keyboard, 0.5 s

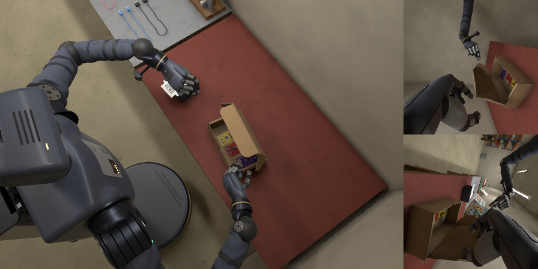R 109 941 175, 52 46 72, -81 0 59, 20, tips 15 22 124, 15 71 125, 7 44 75, -10 40 66, -21 40 59. L -58 871 468, 75 66 8, -31 25 92, 18, tips 15 -24 124, 16 -70 125, 6 -44 74, -10 -40 66, -21 -39 59. Base. Camera 1115, -4 95 31, 100 4 0

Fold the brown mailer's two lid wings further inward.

L> d14 f57 s23 i13 e10 l10 z3 little -1 0 0
